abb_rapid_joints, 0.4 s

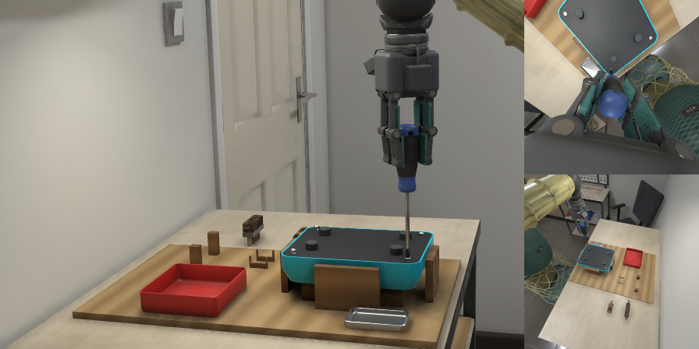R joints 128 20 83 114 -55 -82 -31, 506 112 1106, 0 1 -100, -87 -50 0, 31. Torso joints 529. Base. Camera 394 1362 1339, 25 -95 -20, -97 -25 -4
MoveAbsJ [127.7,20.3,82.8,114.0,-54.7,-81.9,-31.0], vmax, fine, tool0;
g_MoveTo 30.6;
Set_torso [529.3];
Set_base [0.0,0.0,0.0];

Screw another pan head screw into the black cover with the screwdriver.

MoveAbsJ [137.3,18.1,72.9,114.2,-47.9,-74.0,16.0], vmax, fine, tool0;
g_MoveTo 0.0;
Set_torso [528.0];
Set_base [0.0,0.2,0.0];
